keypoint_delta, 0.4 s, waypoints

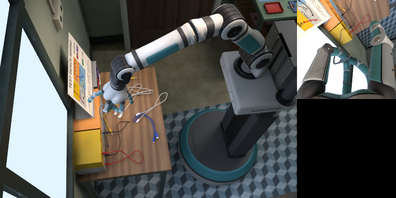R -160 1073 579, -26 96 -10, 14 -7 -99, 7, tips 0 -11 132, 89 -29 145, 7 10 132, -7 10 132, -89 -29 145. Base. Camera 2360, 0 87 50, 100 0 0

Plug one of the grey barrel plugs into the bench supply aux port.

R499528499505502494503503509t500512490i500500500m493490491r507491491l500500500 B500500500
